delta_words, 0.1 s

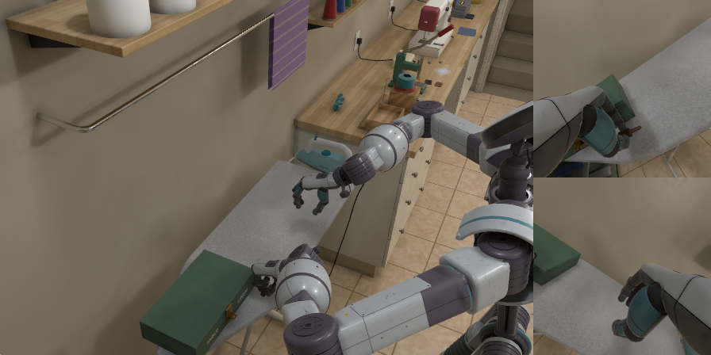R 165 1130 1392, -15 98 8, -88 -18 44, 40, tips 21 28 153, 30 88 155, 6 88 155. L 20 1284 1152, -10 99 4, 88 11 -46, 0, tips 21 -43 152, 24 -72 155, 9 -54 79. Base. Camera 2210, 1 59 81, 100 -2 0

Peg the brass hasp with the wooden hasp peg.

R right 0 open 1t500500500m500500500 L right 1 up 20 near 7 tipnear 1 cw 3 tipleft 4 close 1t502487496i501512496m500498499 B500500500
